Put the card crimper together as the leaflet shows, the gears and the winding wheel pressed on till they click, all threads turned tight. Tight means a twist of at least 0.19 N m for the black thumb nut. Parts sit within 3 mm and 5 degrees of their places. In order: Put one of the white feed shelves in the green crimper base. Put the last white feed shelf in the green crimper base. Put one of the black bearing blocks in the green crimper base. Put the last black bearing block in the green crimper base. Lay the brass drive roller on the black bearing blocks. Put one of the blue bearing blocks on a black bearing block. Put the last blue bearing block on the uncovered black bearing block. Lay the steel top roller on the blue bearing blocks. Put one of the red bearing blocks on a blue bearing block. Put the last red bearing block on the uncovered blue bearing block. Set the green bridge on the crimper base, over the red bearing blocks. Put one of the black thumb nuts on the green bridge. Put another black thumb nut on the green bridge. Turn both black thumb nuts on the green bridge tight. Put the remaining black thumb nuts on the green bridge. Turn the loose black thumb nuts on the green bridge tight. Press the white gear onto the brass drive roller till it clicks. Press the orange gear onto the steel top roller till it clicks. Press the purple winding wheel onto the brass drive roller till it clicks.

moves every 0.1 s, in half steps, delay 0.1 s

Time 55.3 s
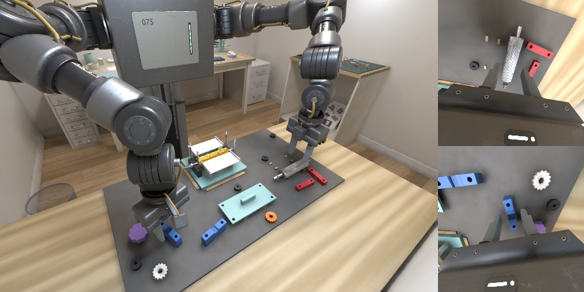C536 R474615319500600500436500423040e424512333 L570605379500600500554500416045e584505431

hold
R500502500
hold
R500500500500500500460
hold
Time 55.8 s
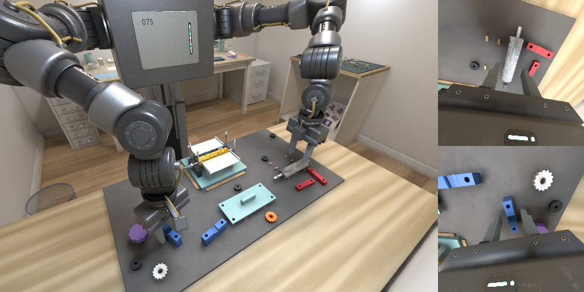C536 R474617319500600500436500423040e424513333 L570605379500600500554500416045e584505431

hold
hold
hold
hold
